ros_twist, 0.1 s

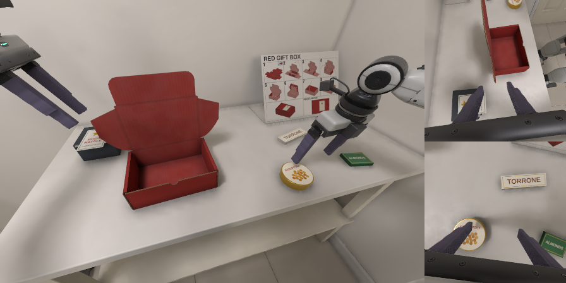R 417 -433 60, 17 0 -99, 2 -100 0, 118. L 572 202 218, 0 -41 -91, -100 -3 1, 60. Base. Head -16 39. Camera 152 -24 410, 75 -22 -63, -28 -96 0

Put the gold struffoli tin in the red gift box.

right_twist: {linear: {x: -0.032, y: 0.072, z: 0.002}, angular: {x: 0.00, y: 0.00, z: 0.00}}
right_gripper: {position: 0.118}
left_twist: {linear: {x: 0.000, y: 0.000, z: 0.000}, angular: {x: 0.00, y: 0.00, z: 0.00}}
left_gripper: {position: 0.060}
cmd_vel: {linear: {x: 0.000, y: 0.000}, angular: {z: 0.00}}
head: {pan: 0.00, tilt: 0.00}
